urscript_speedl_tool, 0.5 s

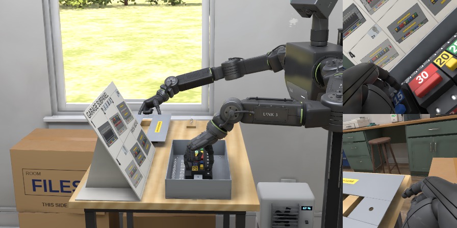R -109 601 2082, -5 67 -74, -100 0 7, 60, tips 13 -11 103, 13 88 104, 5 36 62, -9 34 56, -18 32 50. L 73 545 1338, 0 100 -1, 100 0 -8, 37, tips 13 -5 104, 13 -73 105, 5 -37 63, -8 -33 56, -18 -33 50. Base. Camera 619, 0 27 96, 100 1 0

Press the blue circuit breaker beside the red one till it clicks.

speedl(in_tool([0.000, 0.000, 0.000, 0.00, 0.00, 0.00]), a=5) # right
rq_move(65) # right
set_thumb([0.000, 0.000, 0.000]) # right
set_index([0.000, 0.000, 0.000]) # right
set_middle([0.000, 0.000, 0.000]) # right
set_ring([0.000, 0.000, 0.000]) # right
set_little([0.000, 0.000, 0.000]) # right
speedl(in_tool([0.000, 0.000, 0.000, 0.00, 0.00, 0.00]), a=5) # left
rq_move(230) # left
set_thumb([0.002, -0.035, -0.001]) # left
set_index([0.001, 0.039, -0.003]) # left
set_middle([0.002, 0.000, -0.007]) # left
set_ring([0.000, 0.000, -0.004]) # left
set_little([0.000, 0.000, -0.004]) # left
set_base([0.000, 0.000, 0.000])
